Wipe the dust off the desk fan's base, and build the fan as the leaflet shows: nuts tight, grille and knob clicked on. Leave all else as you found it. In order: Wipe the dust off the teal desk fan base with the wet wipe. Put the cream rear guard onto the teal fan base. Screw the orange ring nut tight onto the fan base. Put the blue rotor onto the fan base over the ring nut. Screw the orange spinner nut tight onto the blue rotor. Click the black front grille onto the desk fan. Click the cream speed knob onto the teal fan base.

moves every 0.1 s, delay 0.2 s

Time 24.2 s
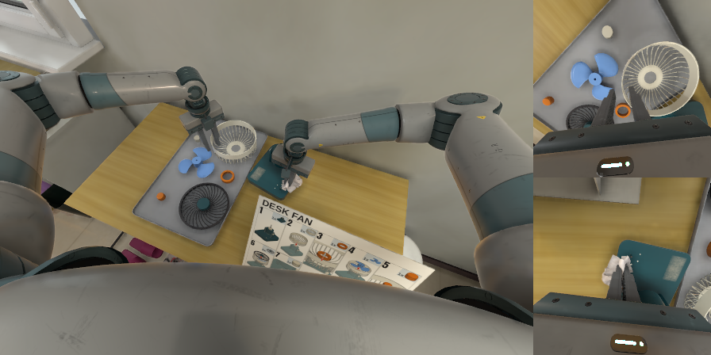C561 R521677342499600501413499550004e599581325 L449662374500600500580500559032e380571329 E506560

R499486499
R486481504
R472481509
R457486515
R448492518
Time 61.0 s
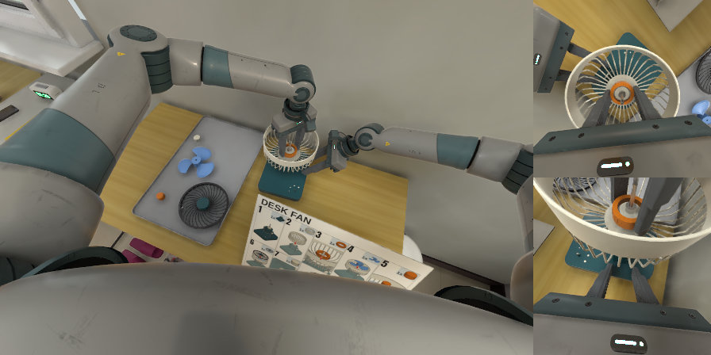C561 R537676360442580512520500598046e633588299 L520654362500600500408500461052e439563350 E506560

L498500500500575499500
L498500500500574500500
L498500500500574500500e501496500
L498500500500571500500
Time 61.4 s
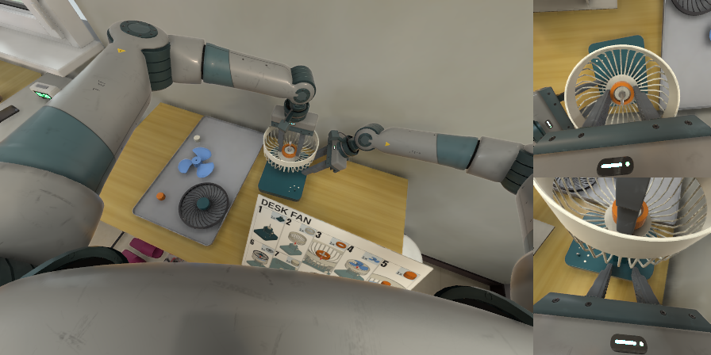C561 R537676360442580512520500598046e633587299 L520654362499600500409500542052e440561350 E506560

L498500500500552500500
hold
L498500500500512500500
hold
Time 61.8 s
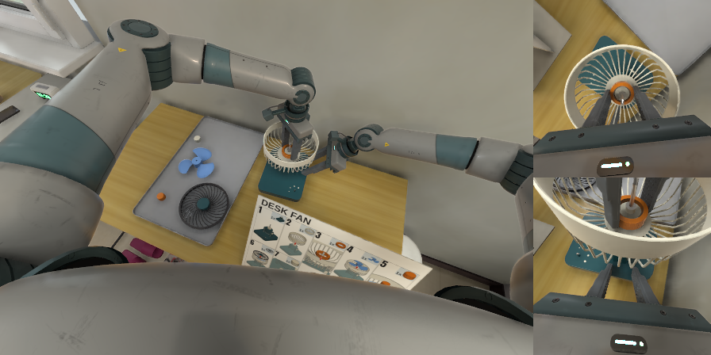C561 R537677360442580512520500598046e633588299 L520654362500600500458499591052e440561350 E506560

hold
hold
hold
L498500500500500500512
hold
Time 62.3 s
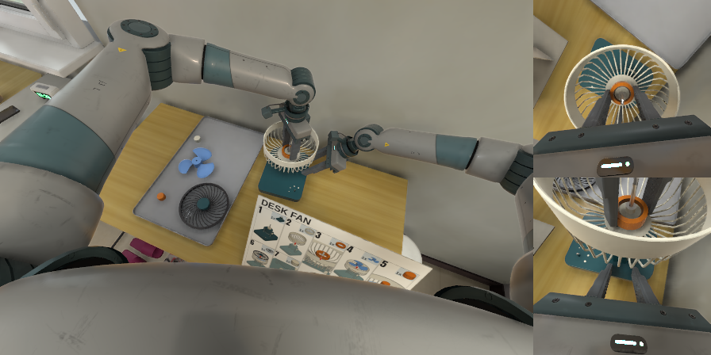C561 R537677360442580512520500598046e633588299 L520654362500600500464499593052e440561350 E506560

hold
hold
L499500500500487500500
L499500500500465500500e500501500
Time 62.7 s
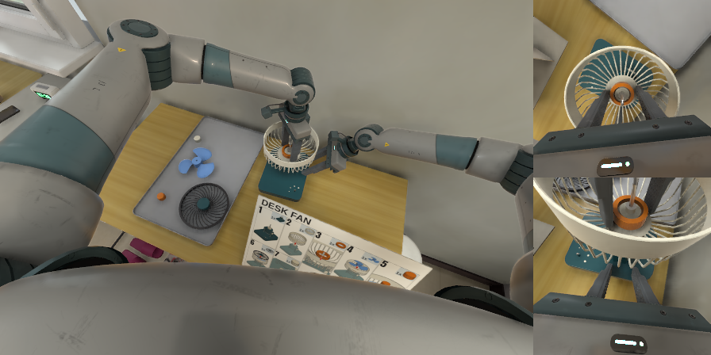C561 R537677360442580512520500598046e633588299 L520655362500600500464499593064e440561350 E506560

L499500500499445499500
L499500500500433499500e499502500
L499500500500428500500
L499500500500426500500
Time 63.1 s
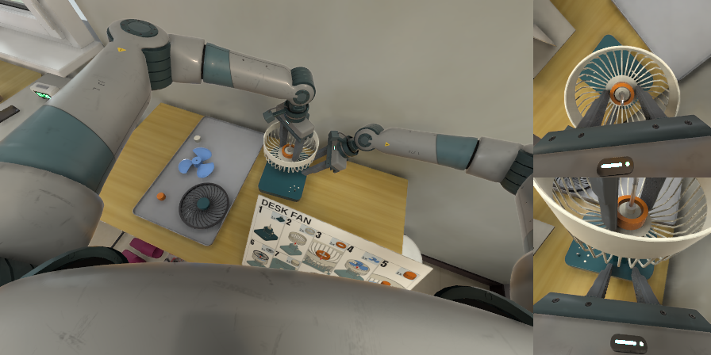C561 R537676360442580512520500598046e633588299 L520654362500600500439500579064e440561350 E506560

L499500500500425500500e502504500
L499500500500425500500
L500500500500425500500
L500500500500426500500
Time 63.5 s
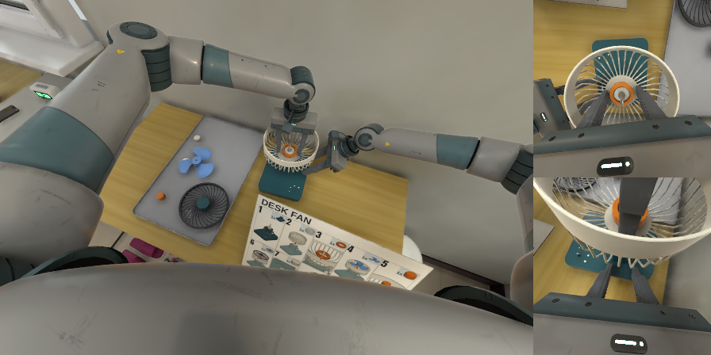C561 R537676360442580512520500598046e633587299 L520654362500600500401500510064e439562350 E506560

L499500501500426500500e499506499
L498500501500426500500
L499500501500425500500
L499500500500425500500e499506499
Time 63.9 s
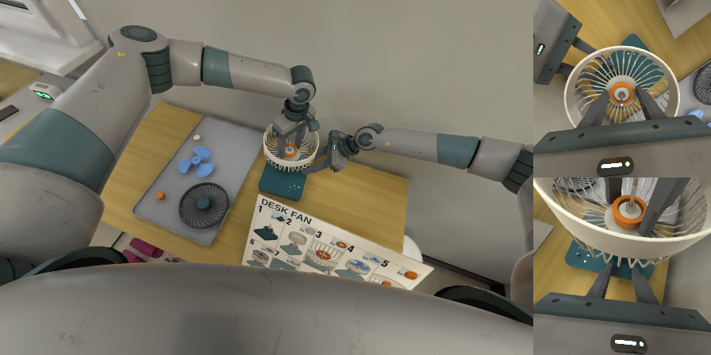C561 R537676360442580512520500598046e633587299 L520653362500600500425500433064e439563350 E506560

L499500500500425500500
L499500500500426500500
L499500500500426500500e500507499
L499500500500425500500
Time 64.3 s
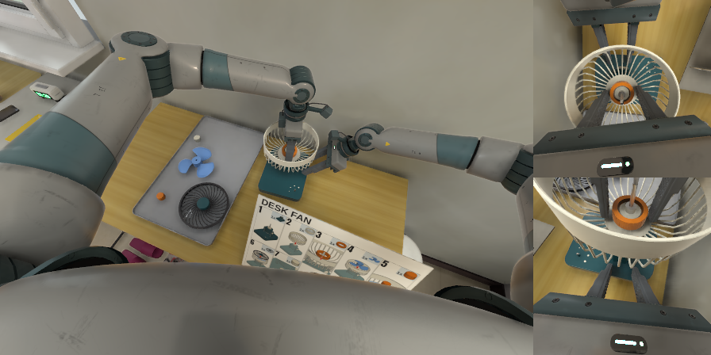C561 R537676360442580512520500598046e633587299 L520654362500600500499500400064e439566350 E506560

L499500500500425500500
L499500500500425500500e500507499
L499500500500426500500
L499500501500426500500
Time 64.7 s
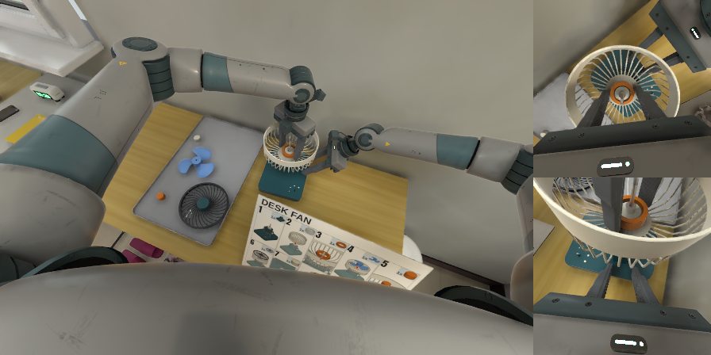C561 R537676360442580512520500598046e633587299 L520654362500600500573500432064e438568349 E506560

L499500501500438499500
L499500501500460499500
L499500500500480500500
hold
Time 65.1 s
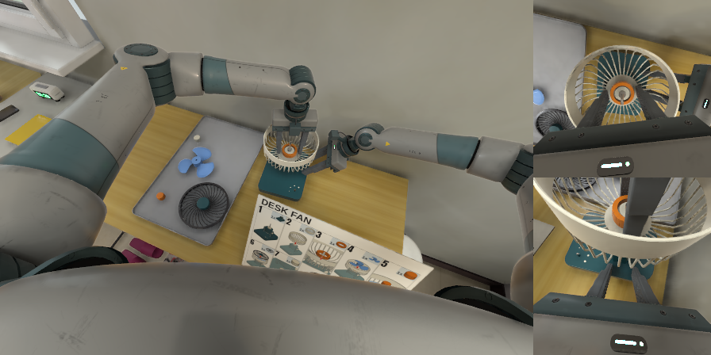C561 R537676360442580512520500598046e633587299 L520653362500600500600500505064e438571349 E506560

L499500500500498500460
L499500500500500500460
L498500500500500500490
L498500500500500500490
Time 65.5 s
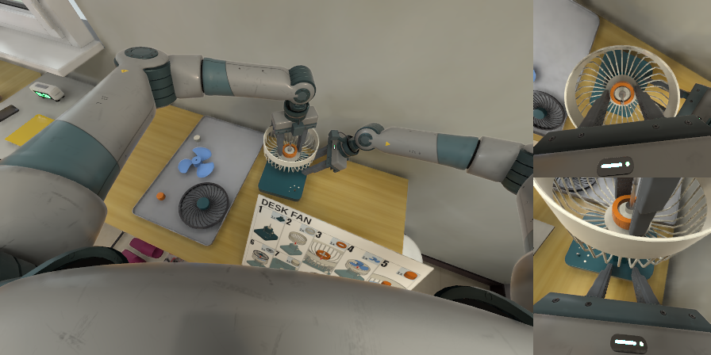C561 R537676360442580512520500598046e633587299 L520653362500600500597500522053e438572349 E506560

L498500500500513500490
L498500500500535500500e501494501
L498501500500555500500
L498501500500568500500
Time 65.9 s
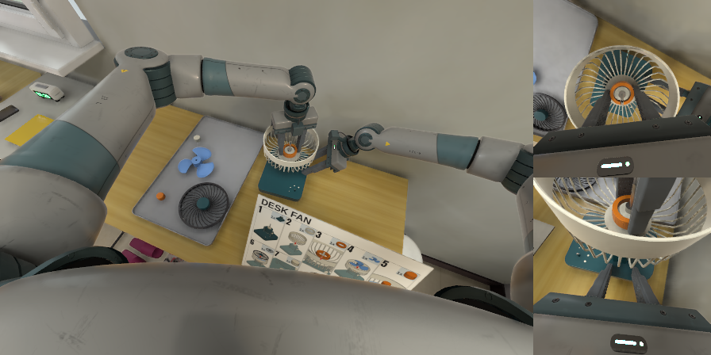C561 R537676360442580512520500598046e633587299 L520653362500600500599500516053e437572349 E506560

L498501500500573500500e503489502
L498501500500574500500
L499501500500575500500
L499501500500575500500
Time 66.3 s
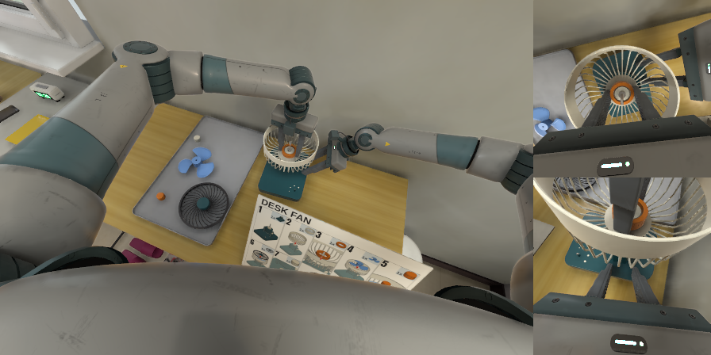C561 R537676360442580512520500598046e633587299 L520654362500600500584500447053e438569349 E506560

L499501500500575500500e503493501
L499501500500574500500
L499501500500575500500
L498501500500575500500e503494501
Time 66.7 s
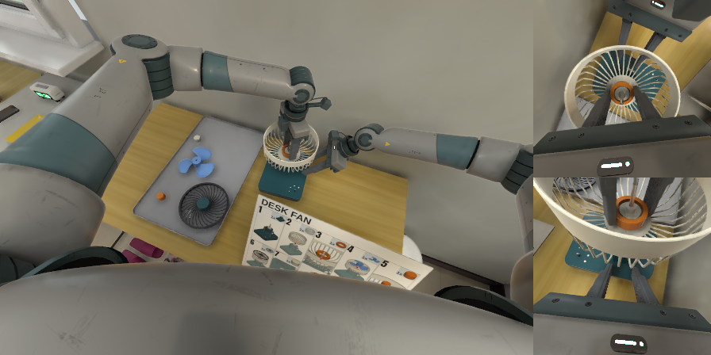C561 R537676360442580512520500598046e633588299 L520654362500600500517500402053e438567350 E506560

L498501500500575500500
L498501500500575500500
L498501500500574500500e503494501
L498501500500574500500
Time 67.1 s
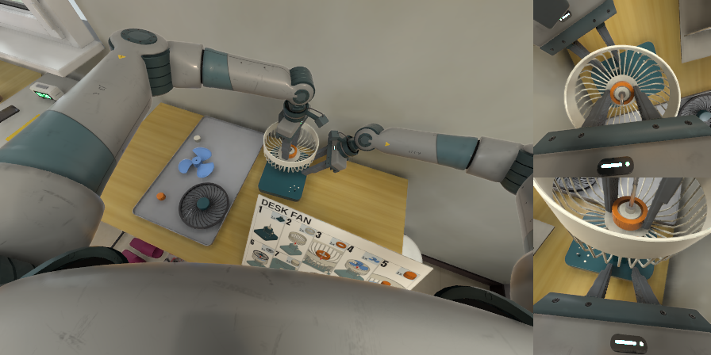C561 R537676360442580512520500598046e633588299 L520654362500600500439500421053e439564350 E506560

L498501500500575500500
L498501500500575500500
L498501500500575500500e505495501
L498501500500575500500
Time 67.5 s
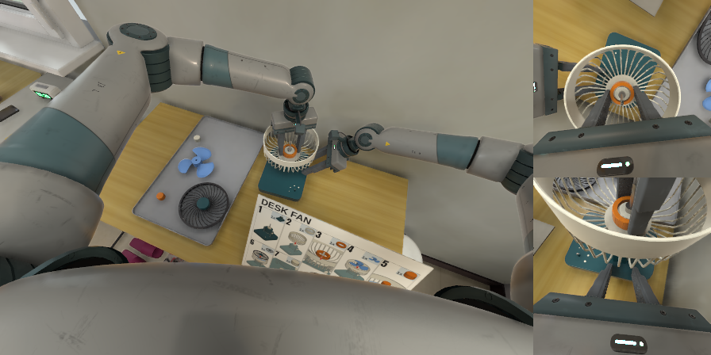C561 R537676360442580512520500598046e633587299 L520654362500600500400500492053e439562350 E506560

L498501500500575500500
L498501500500575500500
L498501500500562500500e502496500
L498500500500540500500
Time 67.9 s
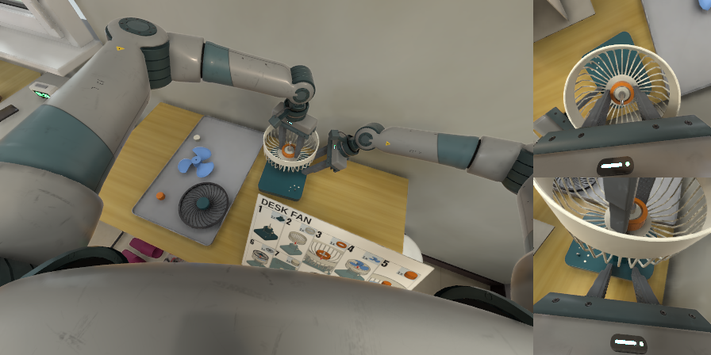C561 R537676360442580512520500598046e633587299 L520654362500600500427500568053e440560350 E506560

hold
hold
hold
hold
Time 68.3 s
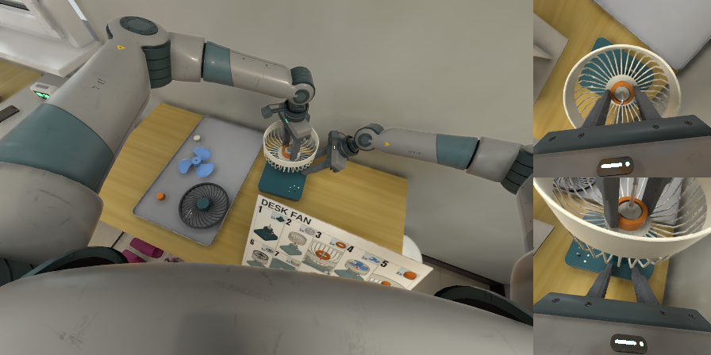C561 R537676360442580512520500598046e633588299 L520654362500600500463500593053e440560351 E506560

L498500500500500500511
hold
hold
hold
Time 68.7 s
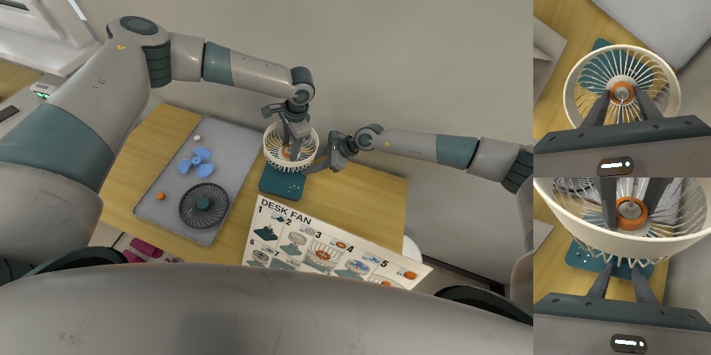C561 R537676360442580512520500598046e633588299 L520654362500600500464500593064e440560351 E506560

L499500500500496500500
L499500500500477500500
L499500500500456500500
L499500501500440500500
L499500501500432500500e501503500
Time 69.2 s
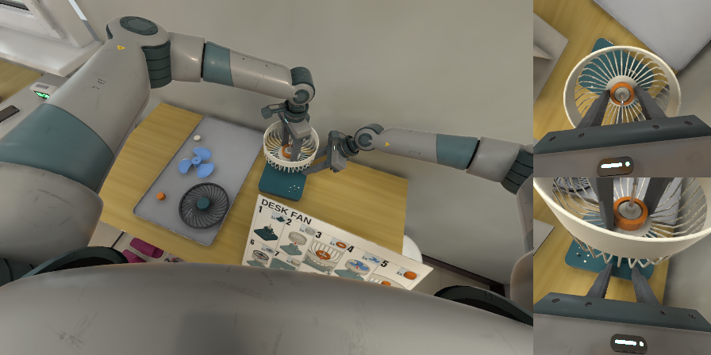C561 R537676360442580512520500598046e633588299 L520654362500600500458500591064e440560351 E506560

L499500501500429500500
L499500500500428500500
L499500500500428500500
L499500500500428500500e499506499
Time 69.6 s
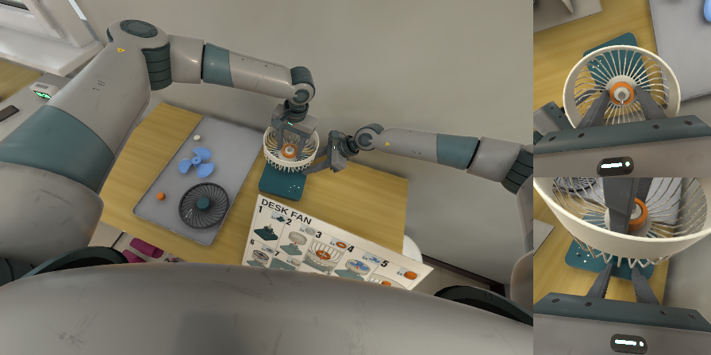C561 R537676360442580512520500598046e633587299 L520654362500600500410500543064e440561350 E506560

L499500500500428500500
L499500500500428500500
L499501500500428500500e499506499
L499500500500428500500
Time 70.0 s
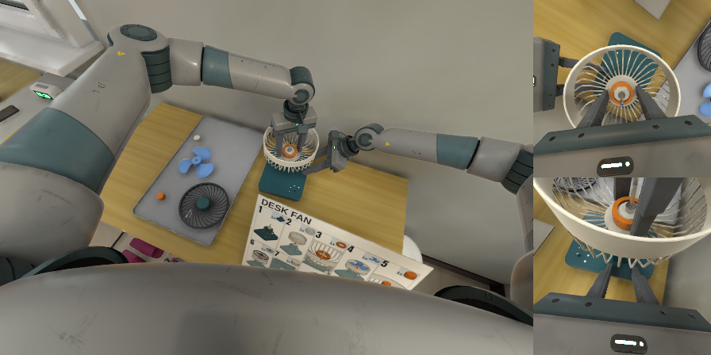C561 R537676360442580512520500598046e633587299 L520654362500600500406500465064e439563350 E506560

L499500500500428500500
L499500500500428500500e499506499
L499500500500428500500
L499500501500428500500e502504500
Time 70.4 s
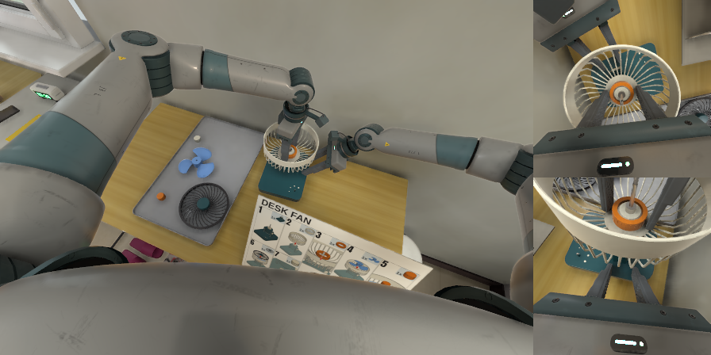C561 R537677360442580512520500598046e633588299 L520655362500600500460500408064e439565350 E506560

L499500501500428500500
L499500501500428500500
L499500500500428500500
L499500500500428499500e498509498
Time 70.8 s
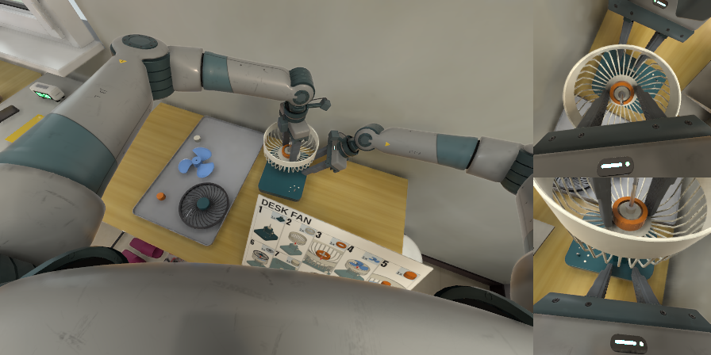C561 R537676360442580512520500598046e633587299 L520654362500600500538500408064e438567350 E506560

L499500500500428499500
L499500500500428499500
L499501500499428500500e499510498
L499500500499432500500
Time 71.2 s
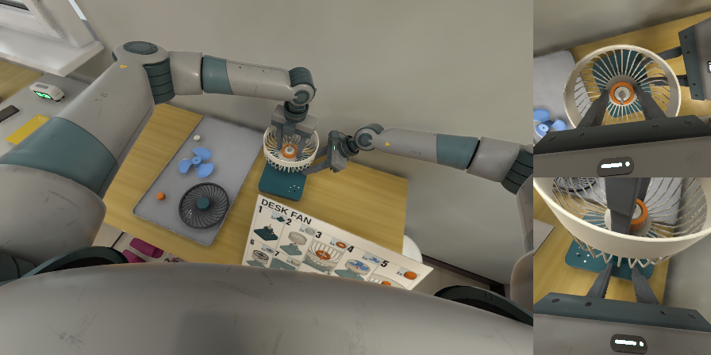C561 R537676360442580512520500598046e633588299 L520654362500600501593500463064e438570349 E506560

L499500501500451500500
L499500500500472500500
hold
L498500500500496500460
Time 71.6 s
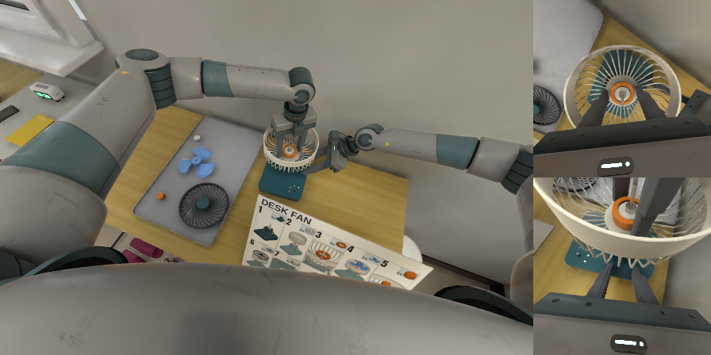C561 R537676360442580512520500598046e633587299 L520654362500600500593500536064e437573349 E506560

L499500501500499500460
L499500501500500500460
L498500500500500500490
L498500500500500500490
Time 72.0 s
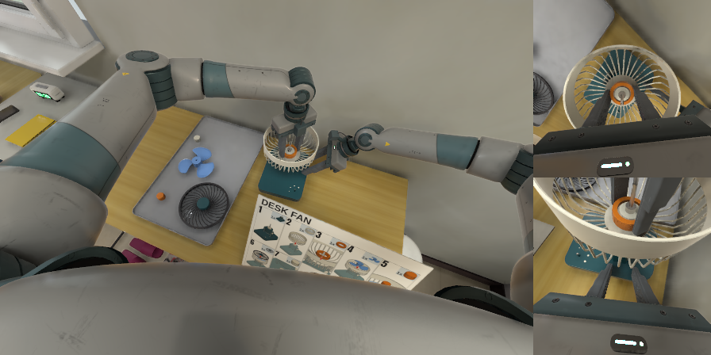C561 R537676360442580512520500598046e633587299 L520654362500600500589500545052e437573348 E506560

L498500500500500500490
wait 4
L498500500500523500500e502495501
L498500500500545500500
L498500500500563500500
L498500500500569500500e503491502
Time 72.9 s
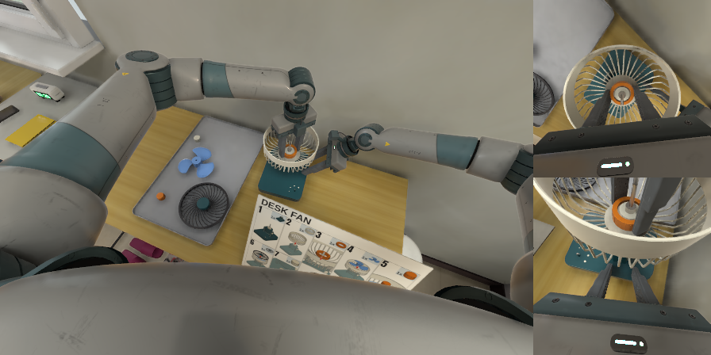C561 R537676360442580512520500598046e633587299 L520654362500600500591500541052e437573348 E506560

L499500500500572500500
L499500500500572500500
L499500500500573500500e503490502
L499500500500573500500
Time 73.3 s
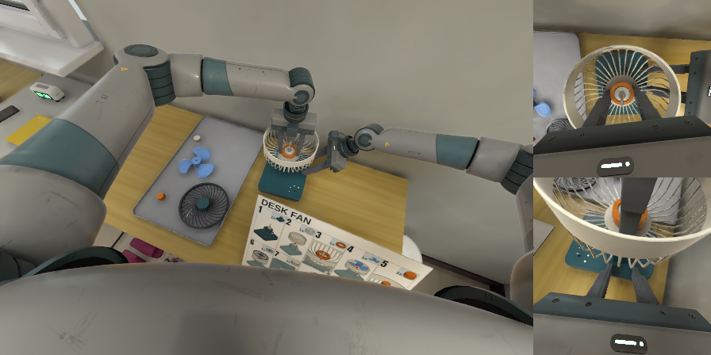C561 R537676360442580512520500598046e633588299 L520655362500600500596500471052e438570349 E506560

L499500500500572500500
L499500500500572500500e502492501
L499500500500572500500
L499500500500573500500
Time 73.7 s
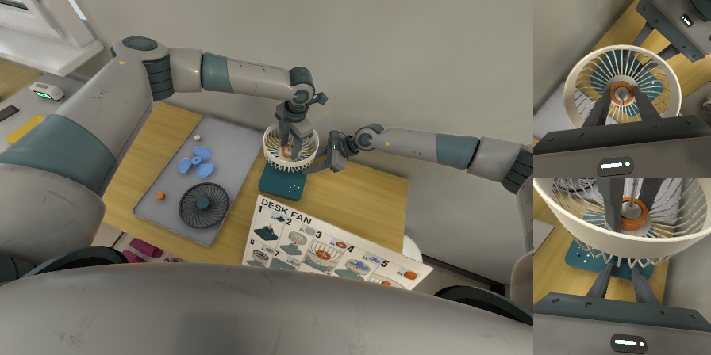C561 R537676360442580512520500598046e633587299 L520654362500600500545500411052e438567350 E506560

L499500500500573500500e503493501
L499500500500572500500
L499500500500572500500
L499500500500572500500e504493501
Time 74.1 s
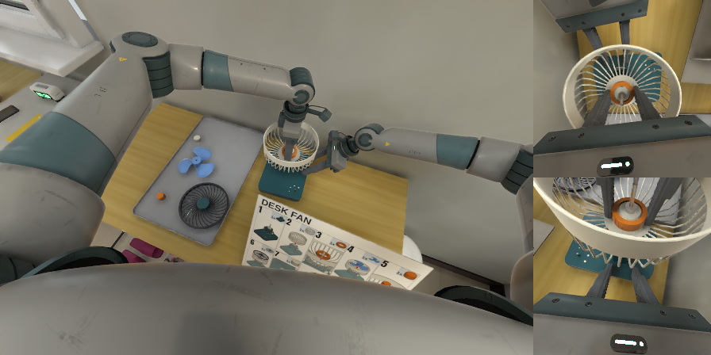C561 R537676360442580512520500598046e633587299 L520655362500600500467500406052e439565350 E506560

L499500500500573500500
L499500500500573500500
L499500499500572500500
L498500499500572500500e501496500
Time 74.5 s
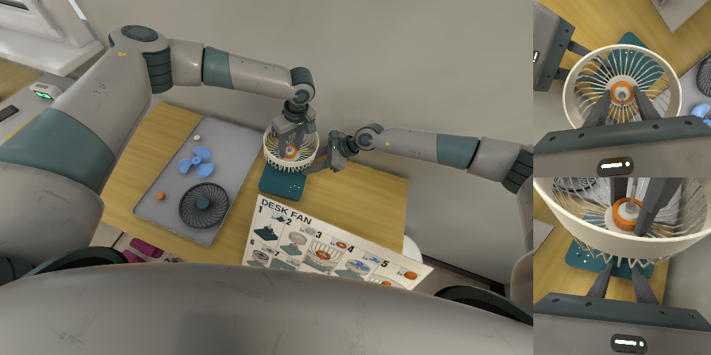C561 R537676360442580512520500598046e633587299 L520655362500600500409500458052e440563350 E506560

L498500499500572500500
L498500499500569500500
L498500499500550500500
L498500500500532500500
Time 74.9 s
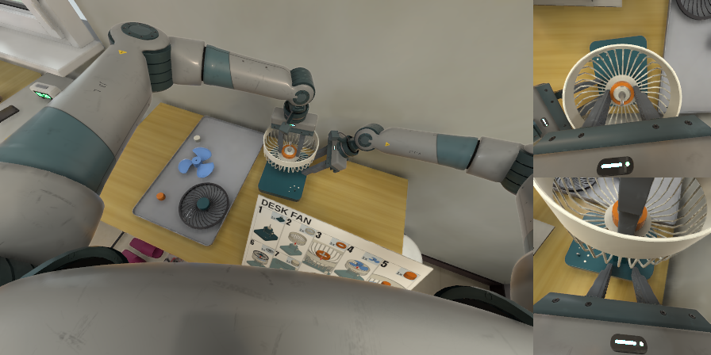C561 R537677359442580512520500598046e633588299 L520655362500600500407500536052e440562350 E506560

L499500500500517500490
L499500500500510500490
L499500500500506500490
hold
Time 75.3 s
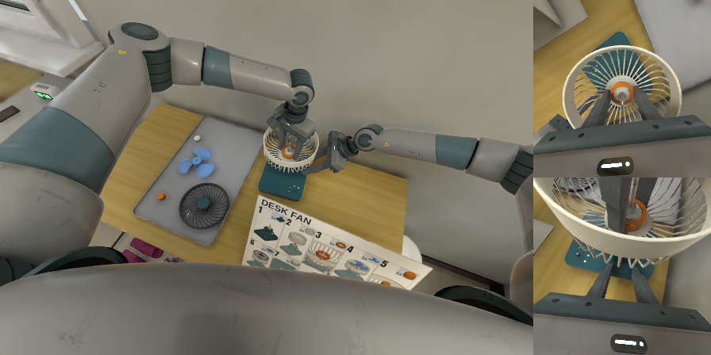C561 R537677360442580512520500598046e633588299 L520655362500600500427500569053e440562350 E506560

hold
hold
L499500500500504500500
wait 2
L499500500500504500515
hold
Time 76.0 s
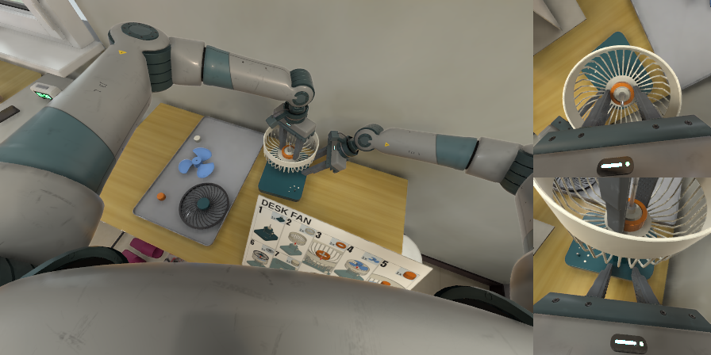C561 R537677360442580512520500598046e633588299 L520655362500600500429500571053e440562350 E506560

hold
hold
hold
hold
